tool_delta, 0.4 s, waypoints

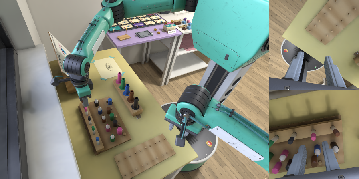R -181 598 478, 0 100 0, -46 0 89, 30. L 202 531 308, 10 98 15, -84 0 54, 40. Base. Camera 733, 6 72 69, 100 -8 0

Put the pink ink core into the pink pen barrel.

R503499545500500500500 L500500501 B500500500
